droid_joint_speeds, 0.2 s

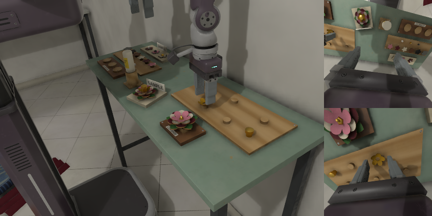R joints 20 63 19 97 7 1 -17, 382 -304 50, -1 1 -100, 15 99 1, 51. L joints -36 31 12 113 0 24 36, 349 -22 257, 0 0 -100, 0 100 0, 94. Torso joints 842. Base. Camera -4 -791 423, 37 75 -55, 86 -50 -11

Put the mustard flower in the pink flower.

[0.00, 0.07, 0.08, -0.13, 0.06, -0.02, -0.06, 0.46, 0.00, 0.00, 0.00, 0.00, 0.00, 0.00, 0.00, 0.00, 0.000, 0.000, 0.000, 0.00]
